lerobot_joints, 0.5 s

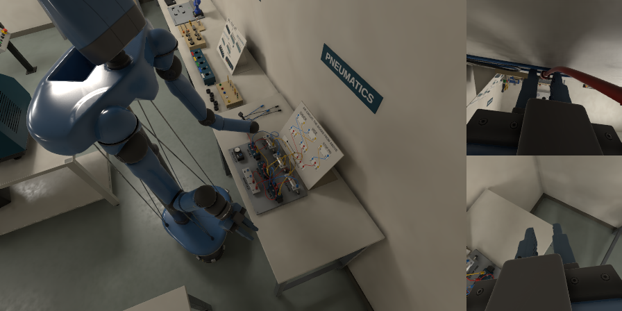R joints 20 5 140 0 -95 0, 504 -373 1217, 72 -26 -65, -34 -94 0, 26. L joints 23 10 52 -52 -85 -58, 299 501 818, -51 64 -57, -78 -63 0, 22. Torso joints 816. Base. Camera 576 -658 2134, -17 55 -82, 98 16 -10
{"right_j1.pos": 20.4, "right_j2.pos": 5.2, "right_j3.pos": 139.9, "right_j4.pos": 0.3, "right_j5.pos": -95.3, "right_j6.pos": -0.1, "right_grip.pos": 28, "left_j1.pos": 23.2, "left_j2.pos": 10.1, "left_j3.pos": 51.6, "left_j4.pos": -52.4, "left_j5.pos": -85.4, "left_j6.pos": -58.1, "left_grip.pos": 24, "t1.pos": 816.1, "forward.pos": 0.0, "left.pos": 0.0, "turn_left.pos": 0.0}

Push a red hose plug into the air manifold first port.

{"right_j1.pos": 20.1, "right_j2.pos": 5.3, "right_j3.pos": 139.9, "right_j4.pos": 0.0, "right_j5.pos": -95.4, "right_j6.pos": 0.0, "right_grip.pos": 28, "left_j1.pos": 23.2, "left_j2.pos": 10.4, "left_j3.pos": 50.8, "left_j4.pos": -52.4, "left_j5.pos": -85.1, "left_j6.pos": -57.7, "left_grip.pos": 0, "t1.pos": 815.9, "forward.pos": -0.1, "left.pos": 0.0, "turn_left.pos": 0.0}
